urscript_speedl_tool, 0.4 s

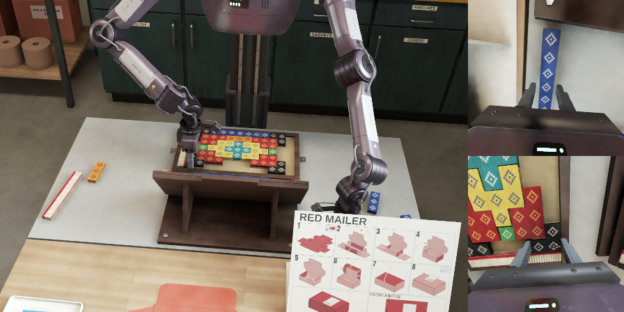R -115 1180 1363, 0 100 0, -8 0 -100, 59. L 334 1191 1013, 0 100 0, 3 0 100, 41. Base. Camera 1204, 2 65 76, 100 -2 0

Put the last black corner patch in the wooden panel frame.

speedl(in_tool([-0.001, 0.000, 0.008, -0.02, 0.01, -0.01]), a=5) # right
rq_move(90) # right
speedl(in_tool([0.000, -0.001, 0.023, -0.01, 0.01, 0.00]), a=5) # left
rq_move(196) # left
set_base([0.000, 0.000, 0.000])
